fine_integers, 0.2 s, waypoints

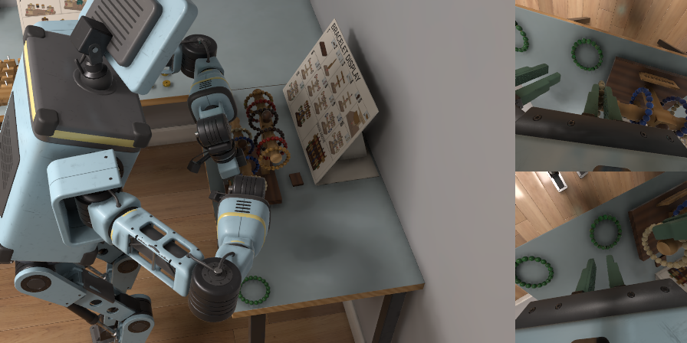R 410 -211 92, 11 28 -95, 29 91 30, 20. L 408 -103 118, 25 -11 -96, 11 99 -8, 10. Base. Camera 92 -1253 1481, 21 64 -74, 96 -29 1
40956,-21110,9230,4715,30064,4546,2048,40766,-10254,11802,1382,28735,-1396,1012,0,0,0

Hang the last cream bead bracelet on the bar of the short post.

39832,-20135,6674,4389,30702,2076,2048,41168,-6296,11606,1504,28729,-483,25,-3,-5,-1
